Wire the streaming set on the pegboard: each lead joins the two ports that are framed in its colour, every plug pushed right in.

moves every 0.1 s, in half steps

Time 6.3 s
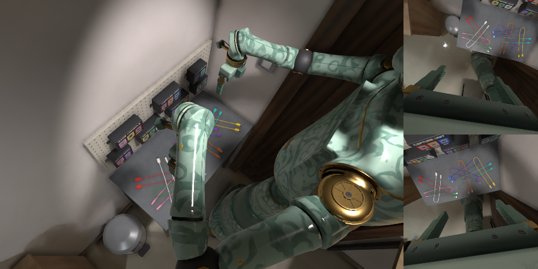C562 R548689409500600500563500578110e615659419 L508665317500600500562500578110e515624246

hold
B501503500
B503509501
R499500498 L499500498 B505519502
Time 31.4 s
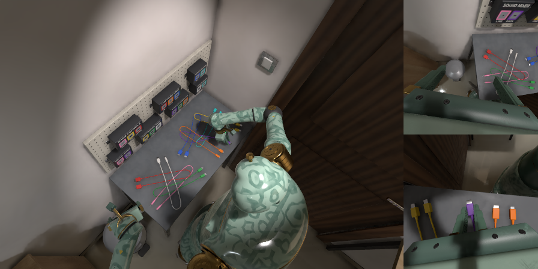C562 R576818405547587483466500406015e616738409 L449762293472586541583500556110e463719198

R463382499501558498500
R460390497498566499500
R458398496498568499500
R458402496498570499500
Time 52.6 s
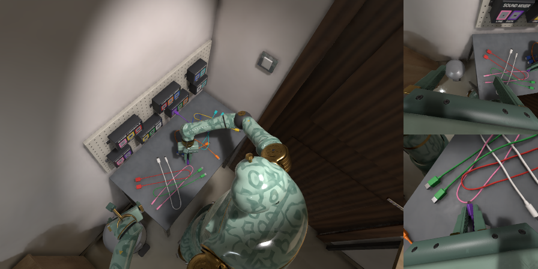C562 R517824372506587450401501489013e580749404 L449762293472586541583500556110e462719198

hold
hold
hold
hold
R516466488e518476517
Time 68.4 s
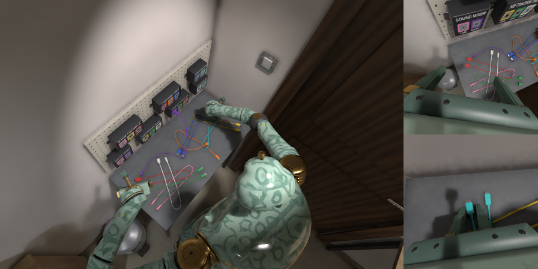C562 R559824460524587544588500453025e596741397 L456762322483586547594500533110e445719226

hold
R501502498
R501502498500500500475
hold
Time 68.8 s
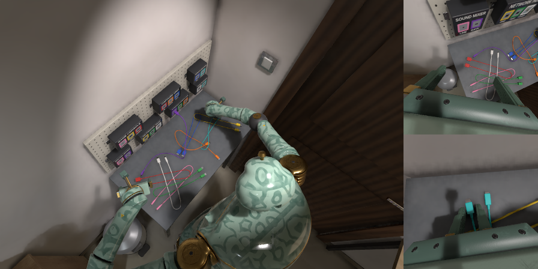C562 R559824460524587544588500453016e596741397 L456762322483586547594500533110e445719226

hold
hold
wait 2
R497458495500496500500
R494410492500492500500e550444530
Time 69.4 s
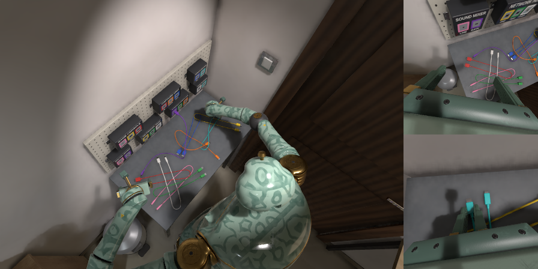C562 R559821459523587544589500454015e598739398 L456762322483586547594500533110e445719226

R493380488500486500500e560430531
R491376481500478500500e558432524
R485370477500472500500
R482370474499468498500
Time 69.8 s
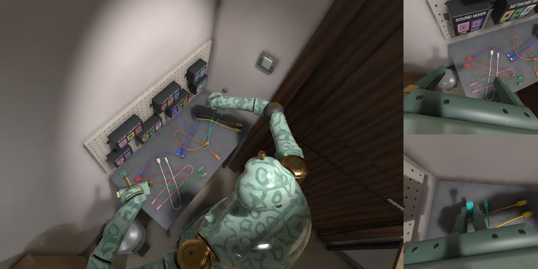C562 R556794456515586548595501469015e611724404 L456762322483586547594500533110e445719226

R481372472499464498500
R479370471500462500500
R477374469500460500500
R476372466500460500500
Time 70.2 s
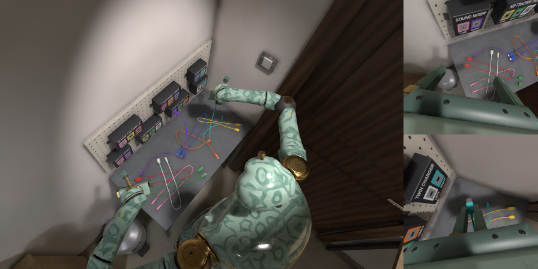C562 R551767449501586550600500497015e620713405 L456762322483586547594500533110e445719226

R476372466498460499500e521446498
R478374465499462498500e516446496
R477372463501462498500e505446495
R475372464500464500500
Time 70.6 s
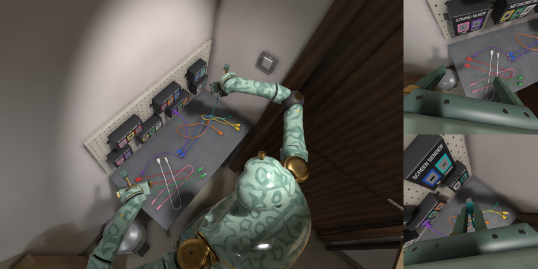C562 R546743443489587549598500522015e623702404 L456762322483586547594500533110e445719226

R475374462500466500500
R477374463504470501500
R476374465507478504500
R478374465512486508500
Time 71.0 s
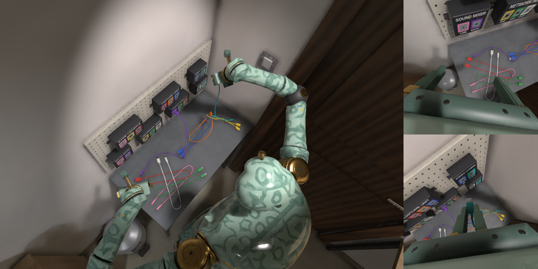C562 R541715435477586546589500545015e621690402 L456762322483586547594500533110e445719226

R478374467518494509500
R477374469522498512500
R477372469527500516500
R477370469529500516500
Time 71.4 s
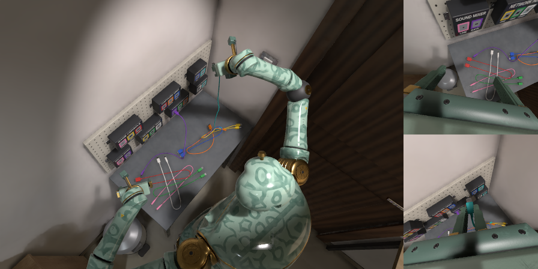C562 R535684427467574559587500549015e617677398 L456762322483586547594500533110e445719226

R477372469531500517500
R477372469531500517500
R477368469531500517500
R479370469529500516500
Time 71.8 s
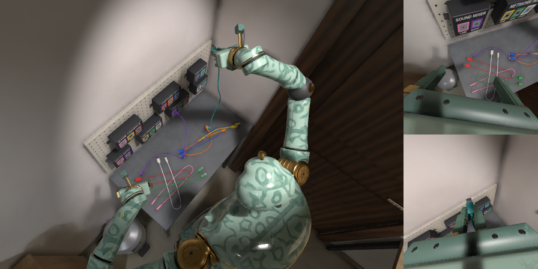C562 R530655421459554573587500549015e611666392 L456762322483586547594500533110e445719227

R481378472525500515500
R482386474522500512500
R485404477516500509500
R490426483511500507500
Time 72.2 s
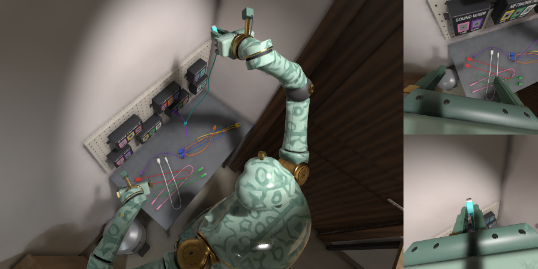C562 R526630415455539581587500549015e603657383 L456762322483586547594500533110e445719227

R494458490
hold
R501500502502500501500
hold
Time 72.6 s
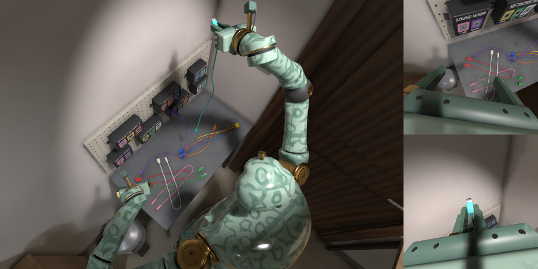C562 R525625414454536582587500549015e601655381 L456762322483586547594500533110e445719226

hold
hold
hold
hold
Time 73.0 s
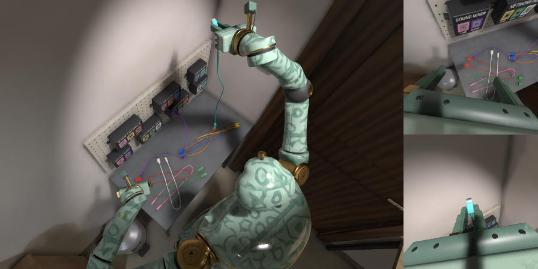C562 R525625414454536582587500549015e601655381 L456762322483586547594500533110e445719226

hold
hold
hold
hold
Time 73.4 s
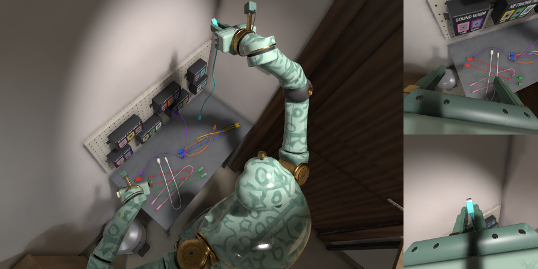C562 R525625414454536582587500549015e601655381 L456762322483586547594500533110e445719226

hold
hold
hold
hold
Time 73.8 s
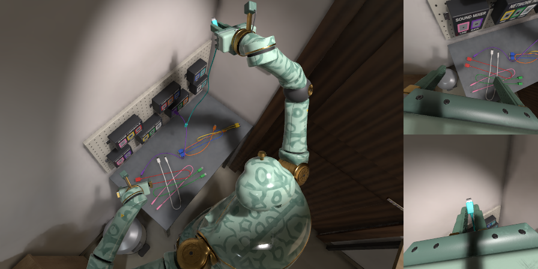C562 R525625414454536582587500549015e601655381 L456762322483586547594500533110e445719226

hold
hold
hold
hold
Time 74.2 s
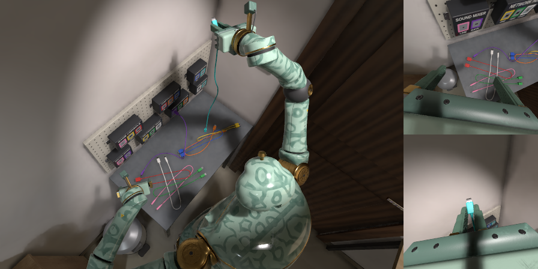C562 R525625414455536582587500549015e601655381 L456762322483586547594500533110e445719226

hold
hold
hold
hold
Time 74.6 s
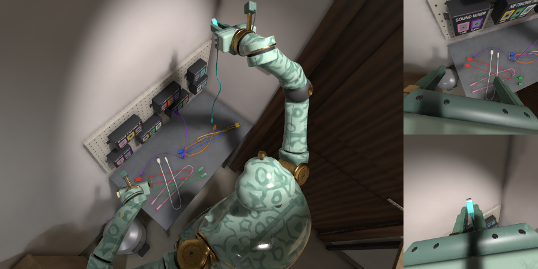C562 R525625414455536582587500549015e601655381 L456762322483586547594500533110e445719226

hold
hold
hold
hold
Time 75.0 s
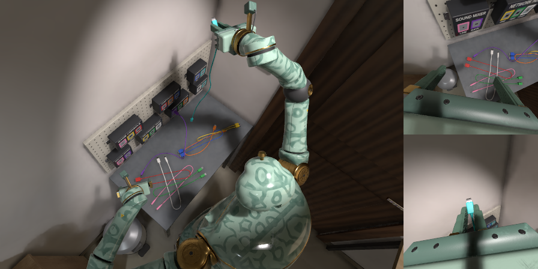C562 R525625414454536582587500549015e601655381 L456762322483586547594500533110e445719226

R514540494495508496500
R526582488489516495500
R535606487483518493500
R537616487476520489500
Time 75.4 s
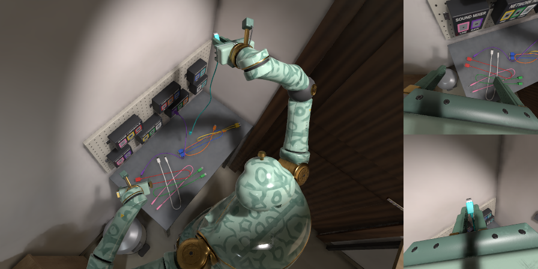C562 R530640412463542583591500541015e607657384 L456762322483586547594500533110e445719226

R535620495472518488500
R531618508470514488500
R525612532470508490500e520538532
R519606553472502490500e515556544
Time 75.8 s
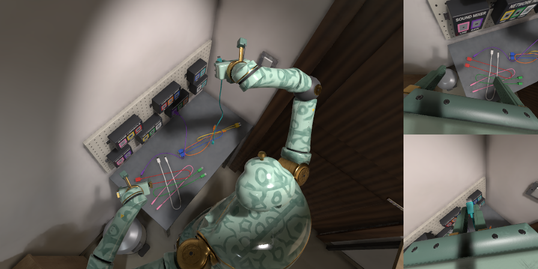C562 R536666414476561575595500531015e614662389 L456762322483586548594500533110e445719226

R513600566474498491500
R510596569475496491500
R510592571477494492500
R511592573479494492500
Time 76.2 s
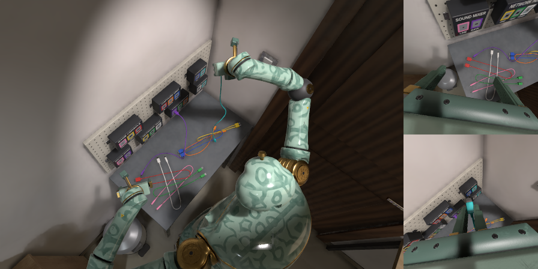C562 R539688429479576561594500533015e616676397 L456762322483586547594500533110e445719226

R511590573481496495500
R510590571485496496500
R510590571487494494500
R514590572489494495500
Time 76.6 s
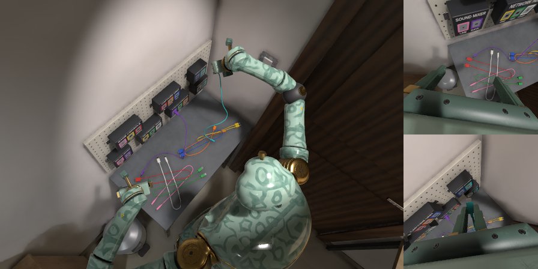C562 R541709445481585549593500537015e617689402 L456762322483586547594500533110e445719226

R520592563494494498500
R530596550498492499500
R545598527500490500500
R558598509500488500500
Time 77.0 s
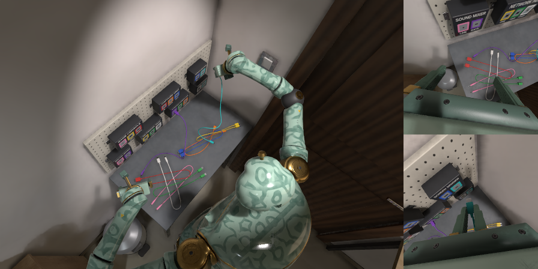C562 R548731456479587545591500542015e623701404 L456762322483586547594500533110e445719226

R565596497500486500500
R567596491499486502500
R563596488499486502500
R554596492500482500500
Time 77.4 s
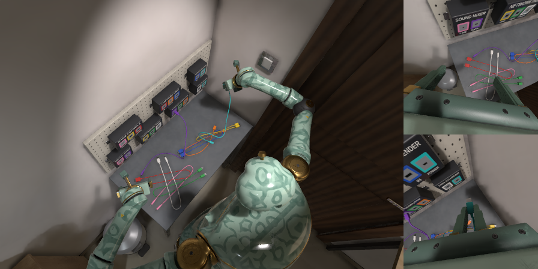C562 R562752455474586543586500552015e641711400 L456762322483586547594500533110e445719226

R511586511500470500500
R464572532500458500500
R432544546500462500500
R416518550500470500500
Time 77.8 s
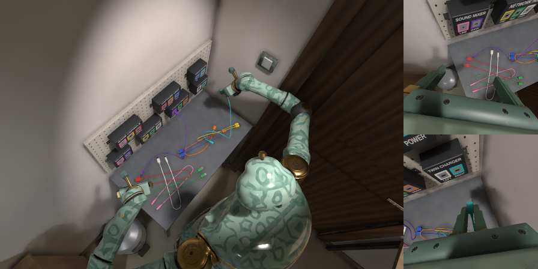C562 R557768461464587534569500572015e637718401 L456762322483586547594500533110e445719226

R421502545502482501500
R438496537502492501500e422498514
R465496522
hold
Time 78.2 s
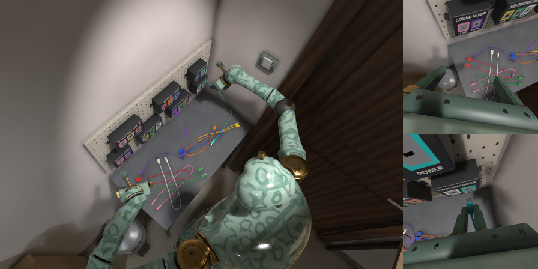C562 R545769469461587531562500578015e621719404 L456762322483586547594500533110e445719226

R498496499
hold
hold
hold
